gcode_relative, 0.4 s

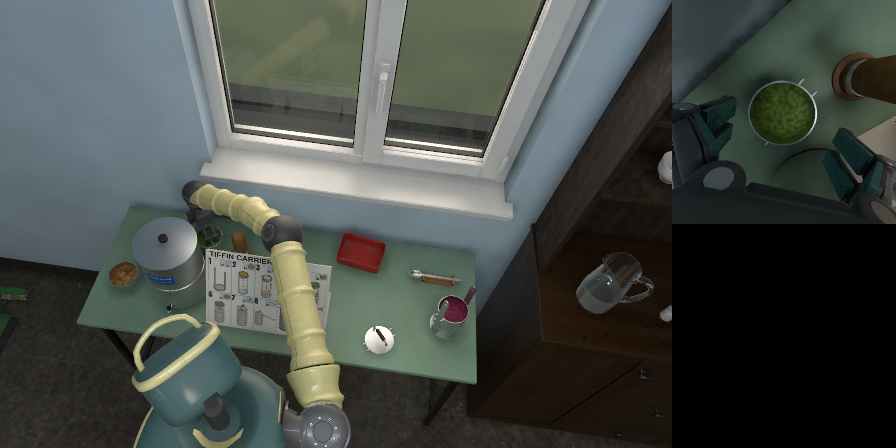R 848 257 93, 0 0 -100, -85 -52 0, 112. Base. Camera -230 -217 1735, 57 -1 -82, 4 -100 4

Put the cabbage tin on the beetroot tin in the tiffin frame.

G91 G1 X4.3 Y-0.9 Z-39.0 A0.0 B0.1 C2.7 S112.0
